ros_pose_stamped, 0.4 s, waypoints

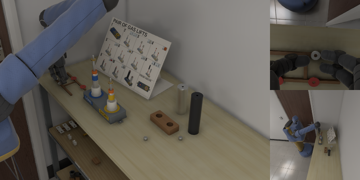R 550 217 27, -1 0 -100, 5 100 0, 20, tips 0 -22 158, 15 21 160, -15 21 160. Base. Camera -178 -1323 1114, 51 64 -57, 78 -62 0
pose: {position: {x: 0.5495, y: 0.2170, z: 0.0272}, orientation: {x: -0.025, y: -1.000, z: -0.002, w: 0.006}}
gripper: {position: 0.0201}
thumb: {thumb_x: 0.0000, thumb_y: -0.0220, thumb_z: 0.1584}
index: {index_x: 0.0152, index_y: 0.0206, index_z: 0.1598}
middle: {middle_x: -0.0152, middle_y: 0.0207, middle_z: 0.1598}
base: {forward: 0.0000, left: 0.0000, turn_left: 0.000}

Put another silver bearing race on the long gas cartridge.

pose: {position: {x: 0.5486, y: 0.2184, z: 0.0088}, orientation: {x: -0.023, y: -1.000, z: -0.003, w: 0.006}}
gripper: {position: 0.0203}
thumb: {thumb_x: 0.0000, thumb_y: -0.0220, thumb_z: 0.1583}
index: {index_x: 0.0152, index_y: 0.0207, index_z: 0.1597}
middle: {middle_x: -0.0152, middle_y: 0.0208, middle_z: 0.1597}
